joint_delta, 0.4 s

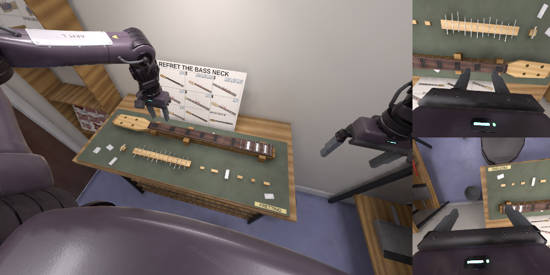R joints -22 134 25 119 -65 33 145, 420 -291 304, 0 0 -100, 0 100 0, 110. L joints 118 50 -131 94 -70 17 130, 510 327 190, 0 -1 -100, -1 100 -1, 50. Torso joints 835. Base. Head 16 54. Camera 126 20 676, 56 16 -82, 27 -96 0

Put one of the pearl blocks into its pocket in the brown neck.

R499500500500501499500500 L479511501484510486479500 T501 B500500500
